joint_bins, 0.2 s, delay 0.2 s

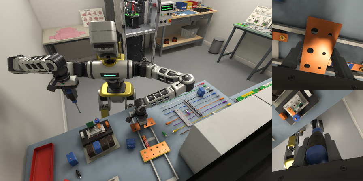R joints 132 51 -92 119 -51 103 -109, 300 -180 298, 0 0 -100, 3 -100 0, 29. L joints 103 54 -115 130 -93 74 5, 330 190 40, 0 0 -100, -94 -35 0, 58. Torso joints 391. Base. Camera 797 152 807, -72 2 -69, 2 100 0

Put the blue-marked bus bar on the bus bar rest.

128 128 128 128 128 128 128 1 126 127 127 127 126 127 128 110 128 128 128 128
